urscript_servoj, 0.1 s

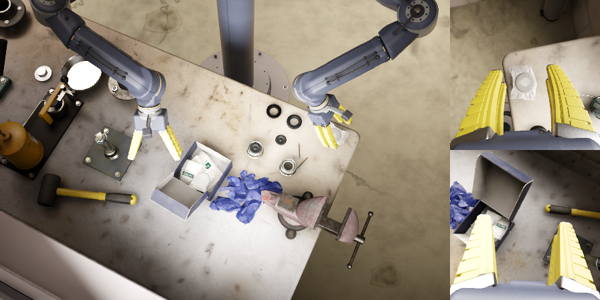R joints 94 33 -108 98 -147 68 59, 750 -154 153, 63 7 -77, 7 -100 -3, 110. L joints 88 49 -115 111 -160 108 101, 572 403 46, 23 50 -84, 91 -42 0, 79. Camera 1216 181 1541, -34 -9 -93, -12 99 -5
servoj([1.6436, 0.5773, -1.8875, 1.7133, -2.5633, 1.1793, 1.0343]) # right
rq_move(1) # right
servoj([1.5432, 0.8511, -2.0101, 1.9318, -2.8002, 1.8796, 1.7645]) # left
rq_move(72) # left

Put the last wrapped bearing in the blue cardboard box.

servoj([1.6321, 0.6328, -1.8826, 1.6339, -2.4248, 0.9507, 0.8406]) # right
servoj([1.5074, 0.8430, -2.0073, 1.9087, -2.8108, 1.8584, 1.7823]) # left
rq_move(69) # left
